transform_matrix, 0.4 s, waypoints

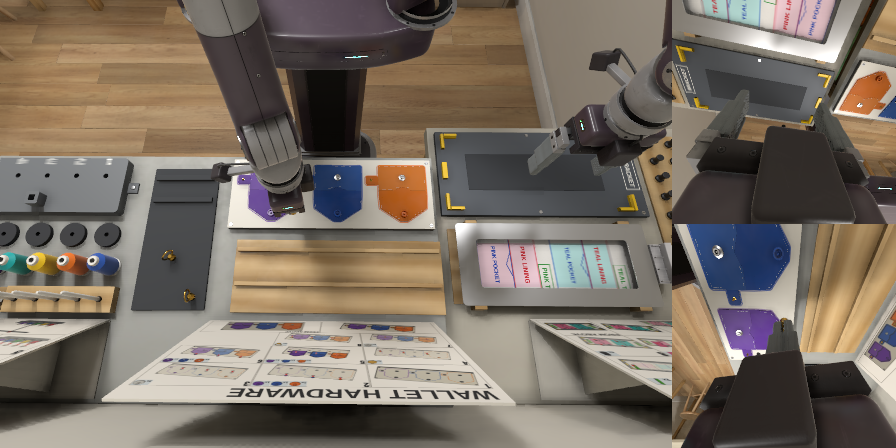R 418 -46 89, 0 0 -100, 98 21 0, 3. L 378 412 177, 0 0 -100, 0 -100 0, 94. Base. Camera 654 41 682, -32 -1 -95, -1 100 0
right matrix: -0.209 0.978 -0.001 0.418 0.978 0.209 -0.005 -0.046 -0.005 -0.002 -1.000 0.089; gripper: 0.003
left matrix: 1.000 0.000 -0.003 0.378 0.000 -1.000 -0.001 0.412 -0.003 0.001 -1.000 0.177; gripper: 0.094
base: 0.000 0.000 0.000

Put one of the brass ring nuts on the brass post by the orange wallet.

right matrix: -0.717 0.697 0.001 0.367 0.697 0.717 0.003 0.044 0.001 0.003 -1.000 0.089; gripper: 0.000
left matrix: 1.000 0.000 -0.001 0.378 0.000 -1.000 -0.001 0.412 -0.001 0.001 -1.000 0.177
